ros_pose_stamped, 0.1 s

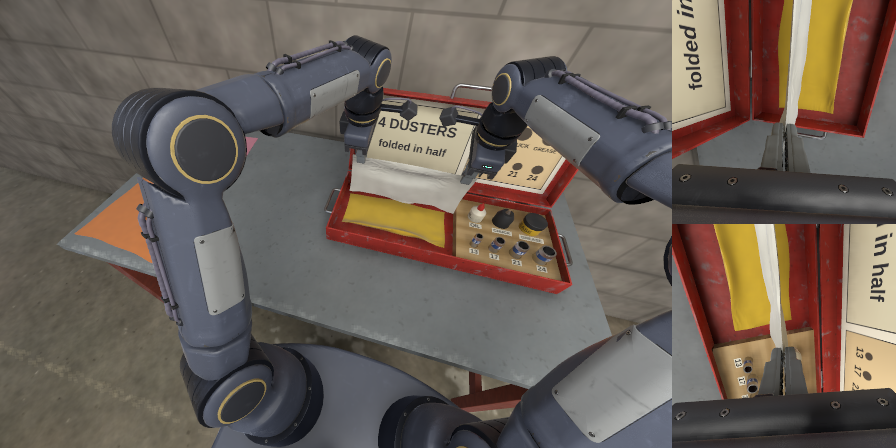R 548 -130 195, 22 0 -98, 98 -2 22, 3. L 551 110 196, 23 -1 -97, -97 1 -23, 3. Base. Camera 45 22 590, 59 18 -79, 29 -96 0
right_pose: {position: {x: 0.5481, y: -0.1301, z: 0.1949}, orientation: {x: 0.709, y: 0.697, z: 0.079, w: 0.077}}
right_gripper: {position: 0.0026}
left_pose: {position: {x: 0.5506, y: 0.1104, z: 0.1957}, orientation: {x: -0.699, y: 0.706, z: -0.083, w: 0.078}}
left_gripper: {position: 0.0026}
base: {forward: 0.0000, left: 0.0000, turn_left: 0.000}

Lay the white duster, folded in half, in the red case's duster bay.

right_pose: {position: {x: 0.5527, y: -0.1290, z: 0.1941}, orientation: {x: 0.707, y: 0.698, z: 0.082, w: 0.081}}
right_gripper: {position: 0.0041}
left_pose: {position: {x: 0.5548, y: 0.1117, z: 0.1949}, orientation: {x: -0.700, y: 0.705, z: -0.084, w: 0.080}}
left_gripper: {position: 0.0046}
base: {forward: 0.0000, left: 0.0001, turn_left: 0.000}
